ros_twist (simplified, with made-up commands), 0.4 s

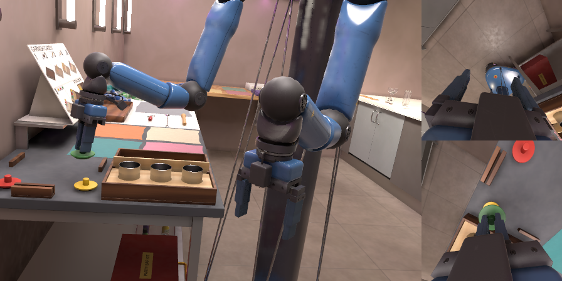R 533 -306 974, 18 -1 -98, -3 -100 0, 17. L 496 269 984, 0 0 -100, 0 -100 0, 94. Base. Camera 1032 581 1286, -73 -63 -26, -67 74 10

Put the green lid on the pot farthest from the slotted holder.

right_twist: {linear: {x: -0.126, y: 0.113, z: 0.001}, angular: {x: 0.00, y: 0.00, z: 0.00}}
right_gripper: {position: 0.012}
left_twist: {linear: {x: 0.000, y: 0.000, z: 0.000}, angular: {x: 0.00, y: 0.00, z: 0.00}}
left_gripper: {position: 0.094}
cmd_vel: {linear: {x: 0.000, y: 0.000}, angular: {z: 0.000}}
